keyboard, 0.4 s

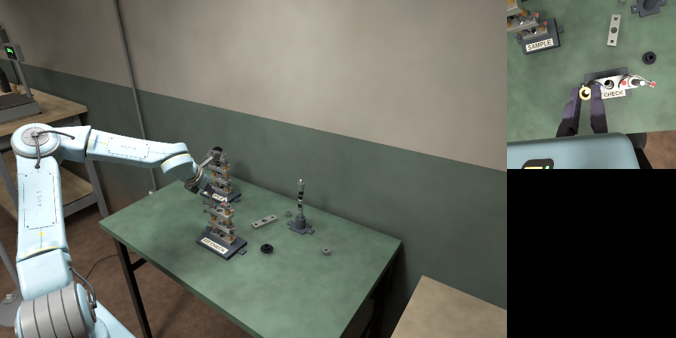R -167 564 932, 37 81 45, 78 0 -63, 15. Base. Camera 767, -2 47 88, 100 5 0

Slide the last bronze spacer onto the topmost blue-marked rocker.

> f7 x15
